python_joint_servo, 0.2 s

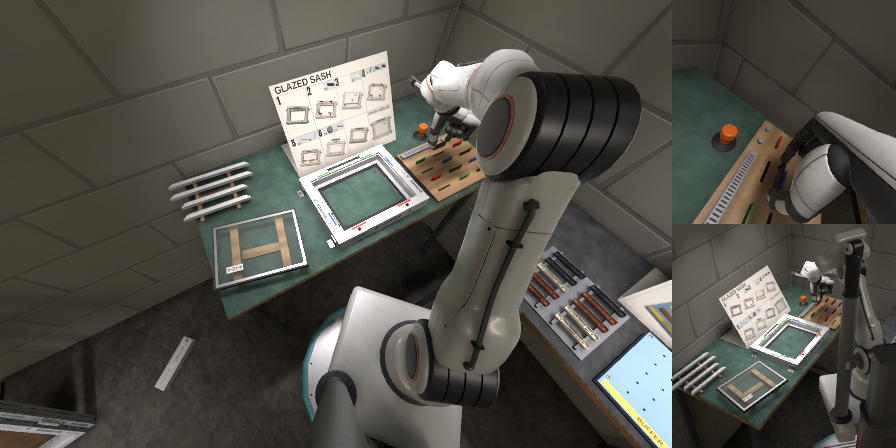R joints -12 29 92 -60 50 72, 750 41 98, 4 -1 -100, 74 -67 4, 28, tips 21 33 176, 22 101 178, 9 64 89, -14 60 80, -31 60 72. Torso joints 470. Base. Camera 4 177 698, 46 15 -87, 32 -95 0
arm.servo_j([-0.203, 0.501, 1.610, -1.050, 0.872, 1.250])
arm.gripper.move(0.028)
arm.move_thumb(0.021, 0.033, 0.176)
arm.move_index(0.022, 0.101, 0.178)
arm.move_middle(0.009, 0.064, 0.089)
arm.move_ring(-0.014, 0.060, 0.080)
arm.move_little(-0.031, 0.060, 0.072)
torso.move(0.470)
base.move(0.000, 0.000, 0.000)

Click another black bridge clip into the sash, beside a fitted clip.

arm.servo_j([-0.272, 0.393, 1.763, -1.087, 0.895, 1.338])
arm.gripper.move(0.013)
arm.move_thumb(0.022, 0.044, 0.174)
arm.move_index(0.023, 0.090, 0.176)
arm.move_ring(-0.015, 0.061, 0.079)
arm.move_little(-0.030, 0.059, 0.072)
